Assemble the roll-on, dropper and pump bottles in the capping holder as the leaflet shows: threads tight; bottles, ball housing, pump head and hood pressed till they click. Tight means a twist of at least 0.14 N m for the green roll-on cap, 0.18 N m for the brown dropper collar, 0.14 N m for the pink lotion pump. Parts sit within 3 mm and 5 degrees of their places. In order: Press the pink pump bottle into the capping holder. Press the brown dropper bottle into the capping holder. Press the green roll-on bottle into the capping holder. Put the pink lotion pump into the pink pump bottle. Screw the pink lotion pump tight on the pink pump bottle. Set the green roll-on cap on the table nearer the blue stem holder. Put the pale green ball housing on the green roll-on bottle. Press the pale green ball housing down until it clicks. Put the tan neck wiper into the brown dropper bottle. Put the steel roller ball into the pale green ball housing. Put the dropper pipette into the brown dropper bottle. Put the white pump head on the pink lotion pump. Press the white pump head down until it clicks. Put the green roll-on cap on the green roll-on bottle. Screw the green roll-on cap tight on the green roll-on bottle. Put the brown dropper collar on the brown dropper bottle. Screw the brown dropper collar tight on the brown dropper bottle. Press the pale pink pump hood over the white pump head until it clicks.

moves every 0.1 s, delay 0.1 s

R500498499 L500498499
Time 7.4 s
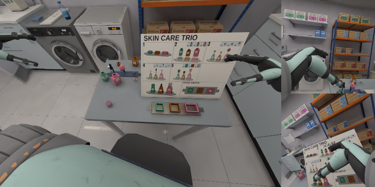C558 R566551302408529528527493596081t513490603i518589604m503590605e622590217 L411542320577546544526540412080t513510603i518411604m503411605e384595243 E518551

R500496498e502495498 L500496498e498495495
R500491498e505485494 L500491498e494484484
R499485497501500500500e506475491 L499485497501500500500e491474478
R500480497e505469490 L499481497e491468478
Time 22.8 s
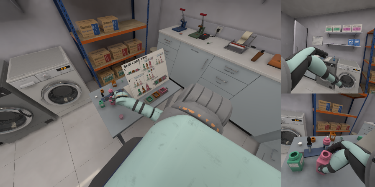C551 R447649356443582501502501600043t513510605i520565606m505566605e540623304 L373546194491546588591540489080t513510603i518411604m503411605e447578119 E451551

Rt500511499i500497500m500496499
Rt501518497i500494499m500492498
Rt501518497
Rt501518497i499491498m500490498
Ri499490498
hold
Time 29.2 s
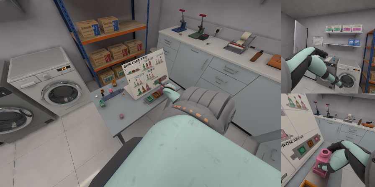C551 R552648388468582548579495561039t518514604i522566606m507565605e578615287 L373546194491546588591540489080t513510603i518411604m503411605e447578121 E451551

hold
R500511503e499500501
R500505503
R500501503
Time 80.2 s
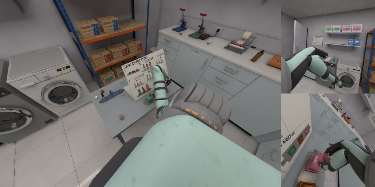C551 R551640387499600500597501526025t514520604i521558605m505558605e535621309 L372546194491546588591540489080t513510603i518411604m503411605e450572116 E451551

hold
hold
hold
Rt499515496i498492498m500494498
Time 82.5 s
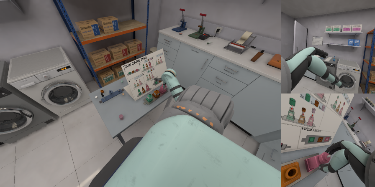C551 R551640387501600500525500597037t513514604i520564605m505564605e573615299 L372546194491546588591540489080t513510603i518411604m503411605e449572117 E451551

R500498501500447501500e541463506
R500498501499447501500e528467513
R500498501499447501500
R500498502500447501500e504480527
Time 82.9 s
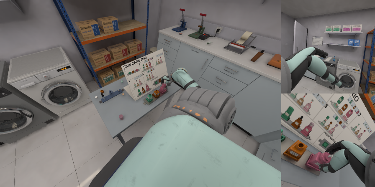C551 R551640387502600500456501590038t513514604i520564605m505564605e591599302 L372546194491546588591540489080t513510603i518411604m503411605e449572117 E451551

R500498502500447502500
R499498502500447501500m501499500
R499498502500447500500e481488542
R499498501500447500500
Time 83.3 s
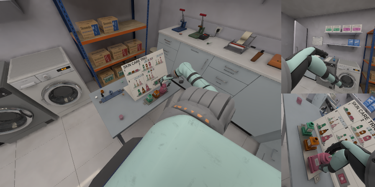C551 R551641387501600500402501521038t513514604i520564605m505564605e590592315 L372546194490546588591540489080t513510603i518411604m503411605e449572117 E451551

R498498501500447500500
R498497501499447499500
R499497501500449499500t500503500i500497500m500498500
R500498501500459499500t500505500i500495500m500495500
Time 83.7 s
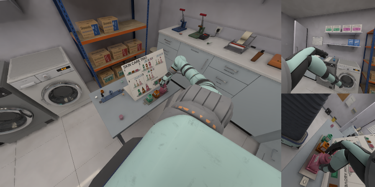C551 R551640387499600500417500444037t513514604i520564605m506564605e579586333 L372546194490546588591540489080t513510603i518411604m503411605e449572116 E451551

R499498500500470499500t500505500
R499498499500484499500t500505500i500495500m500498500
R500499499500495499500t500504500i500495500m500501500
Rt500499500i500495500
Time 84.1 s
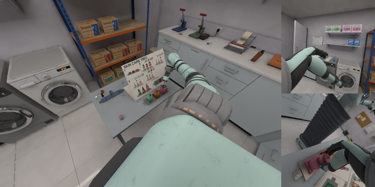C551 R551640387499600500451500413029t513518605i520560605m506561605e571583340 L372546194491546588591540489080t513510603i518411604m503411605e450572116 E451551

Rt500504499i499498499m499497499
R500499500500503500500t501512497i499495498m499493498
R500499500500514500500t501516496i499494498m499492498
R500499500500527500500t501512498i499495499m500494499
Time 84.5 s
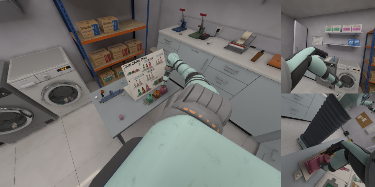C551 R551640387500600500450500413027t512519604i520558605m505560605e571583340 L372546194491546588591540489080t513510603i518411604m503411605e449572116 E451551

R500499500500540500500t501513497i499494499m500494498e523510478
R500499499500548500500m500493498
R500499499500552500500t502515496i499492498m500492498
R500499500500552500500t502517495i499492498m500491497
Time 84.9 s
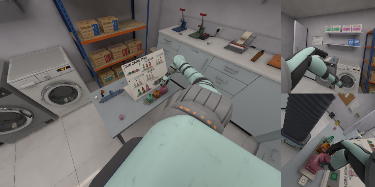C551 R551640387500600500412500453026t512520604i520558605m505560605e580587331 L372546194491546588591540489080t513510603i518411604m503411605e449572116 E451551

R500499500500552500500t502519495i499491498m500490497e524514458
R501499500501552500500t502518495
R501499500501552500500
R501499500501553500500i498490497e511509466
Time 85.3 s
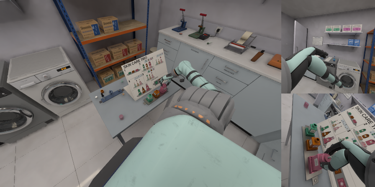C551 R551640387501600500404501529025t513521604i520559605m506560605e592592314 L372546194491546588591540489080t513510603i518411604m503411605e449572116 E451551

R501500499500553501500
R501500499500552501500e494520477
R501499499500552500500
R501499500500553499500e470534490
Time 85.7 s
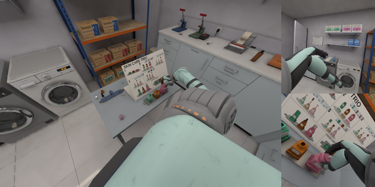C551 R551640387500600499453501588025t513522604i520559605m506561605e594597301 L372546194491546588591540489080t513510603i518411604m503411605e450572116 E451551

R501499500500553499500
R501499499500553499500
R501499499500552499500
R501499500500552499500t498516494i499488497
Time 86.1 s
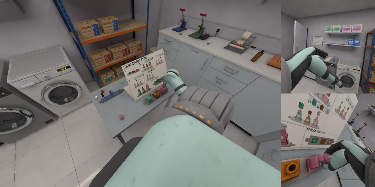C551 R551640387499600500530501595025t515522604i520559605m506560605e577612300 L372546194491546588591540489080t513510603i518411604m503411605e450572116 E451551

R501499500500553499500
R501499499499551499500
R500498498499544499500t498519494i499492498m499492497
R500498498499534499500t498515496i499494498m499494498
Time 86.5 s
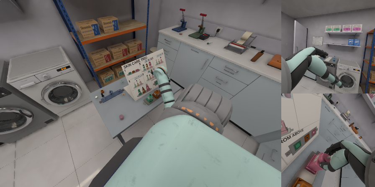C551 R551641387499600501584501554025t515520604i521557605m506558605e546621307 L372546194491546588591540489080t513510603i518411604m503411605e450572116 E451551

R500498498499519499500t499505499i499498499m500498499
Rt501499500i499500500m501500500
R501498498500501500500t501498500i500501500m501501500
Rt500498500i500502500m500501500
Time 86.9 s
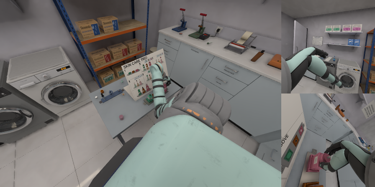C551 R551641386500600499599500515027t515519604i521559605m506559605e532619312 L372546194491546588591540489080t513510603i518411604m503411605e450572116 E451551

Rt499498500i500502500m500503500
Rt499497500i500503500m500503500
hold
Rt500499500
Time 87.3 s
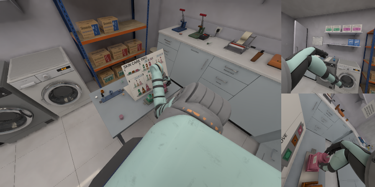C551 R551640387500600500599500514033t515516604i521561605m506562605e532619313 L372546194491546588591540489080t513510603i518411604m503411605e450572117 E451551

Rt499500500i499501500m500501500
R500499500500497500500t499500500i499501500m499501500
R500499500500486500500t498500500m499501500e521504492
R501499501500473500500i500501500
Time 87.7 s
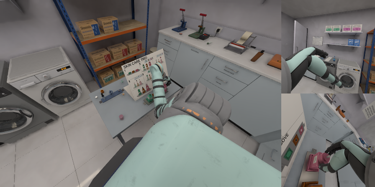C551 R550640387500600500598500519036t514515604i520563605m506563605e533619312 L372546194491546588591540489080t513510603i518411604m503411605e450572116 E451551

R502499501501460500500
R502499500501451501500e571496477
R501499499500447501500
R501499499499446501500
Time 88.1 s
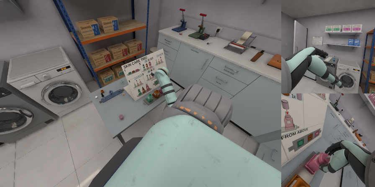C551 R551640387501600500568499573036t513515604i520564605m505564605e555620304 L372546194491546588591540489080t513510603i518411604m503411605e450572117 E451551

R500499500499446501500
R499499501500446501500
R499499501500446501500
R500498501500446501500
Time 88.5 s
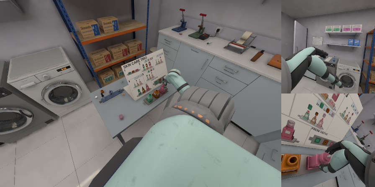C551 R550641387501600499494501600036t513515604i520564605m505564605e584607300 L372546194491546588591540489080t513510603i518411604m503411605e449572117 E451551

R500498501500447501500
R501498501500447501500e513472520
R500498502500447501500
R499498502500447501500
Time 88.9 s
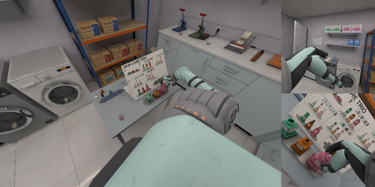C551 R551641387501600500424501565037t513515604i520565605m505565605e596592305 L372546194490546588591540489080t513510603i518411604m503411605e449572117 E451551

R499498501500447501500e483494536
R498498501500447501500
R498498501500447500500
R499498501500448500500
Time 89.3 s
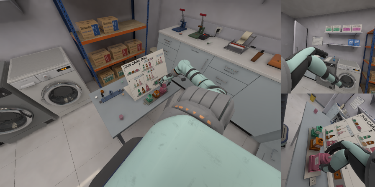C551 R551641387500600501400500491037t513515604i520564605m505564605e589588320 L372546194490546588591540489080t513510603i518411604m503411605e449572116 E451551

R499498501499448499500
R499498501500449499500t500503500i500498500m500498500
R499497501500458499500t500505500i500495500m500495500
R499498500500470499500
